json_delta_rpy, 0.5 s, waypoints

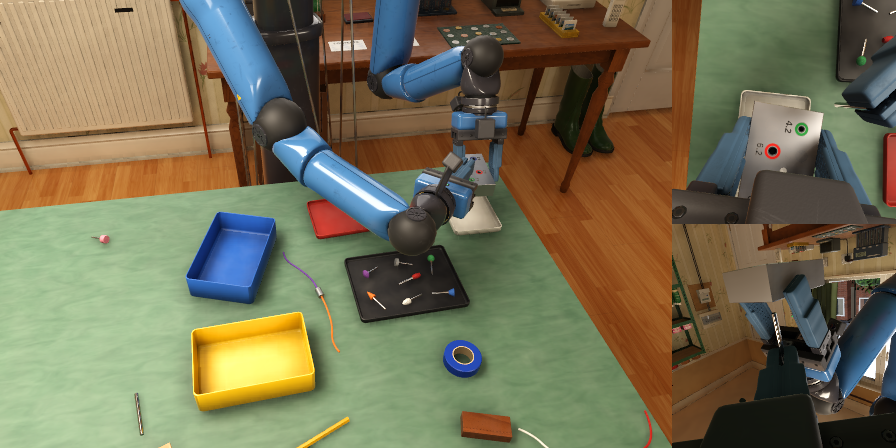R 435 197 1007, -63 78 -7, -78 -63 -4, 3. L 402 249 953, 42 -10 -90, -24 -97 0, 60. Base. Camera 1111 -288 1608, -69 24 -68, 32 95 1

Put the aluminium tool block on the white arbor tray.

{"right": {"position": {"x": -16.4, "y": 26.6, "z": -4.0}, "rotation": {"roll": 1.5, "pitch": 4.3, "yaw": -2.6}, "grip": 0.00}, "left": {"rotation": {"roll": 0.0, "pitch": 0.1, "yaw": 0.2}, "grip": 0.53}, "base": {"forward": 0.1, "left": 0.5, "turn_left": 0.0}}
